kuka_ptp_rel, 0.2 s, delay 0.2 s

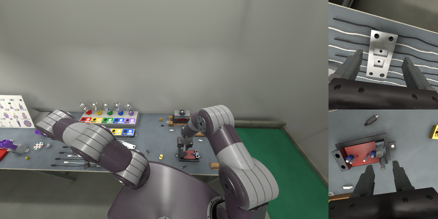R joints -38 34 31 99 0 15 17, 337 29 109, 0 0 -100, -35 94 0, 40. L joints 90 40 39 89 1 13 -65, 62 550 61, 0 0 -100, -42 91 0, 84. Torso joints 797. Base. Camera 13 34 869, 60 25 -76, 39 -92 0

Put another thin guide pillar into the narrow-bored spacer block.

R: PTP_REL {A1 4.04, A2 -0.28, A3 -1.86, A4 -1.46, A5 0.01, A6 3.61, A7 -4.05}
L: PTP_REL {A1 -0.03, A2 -0.03, A3 0.01, A4 0.04, A5 -0.03, A6 -0.02, A7 0.06}
